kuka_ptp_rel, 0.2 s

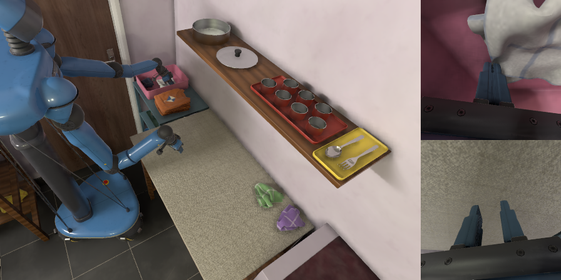R joints 12 8 117 12 -105 -32, 517 -263 61, 35 13 -93, -42 91 -4, 30. L joints 15 55 28 21 -62 -47, 784 332 23, 44 -21 -87, 44 90 0, 2. Torso joints 608. Base. Camera 136 -1064 1147, 40 53 -75, 84 -53 7

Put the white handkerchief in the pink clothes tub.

R: PTP_REL {A1 0.02, A2 -0.03, A3 0.07, A4 0.02, A5 -0.02, A6 -0.01}
L: PTP_REL {A1 0.12, A2 -0.62, A3 2.09, A4 -0.06, A5 -1.30, A6 0.69}
L: GRIP(0.0)
